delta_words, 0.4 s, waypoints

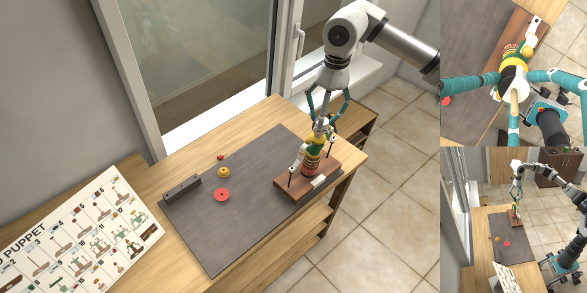R 256 647 623, 0 100 -3, 60 -2 -80, 37, tips 0 -25 198, 22 13 199, -22 13 199. Base. Camera 950, -5 76 65, 100 7 0

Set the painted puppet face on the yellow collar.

R right 0 open 7t500496500i503502500m497502500 B500500500
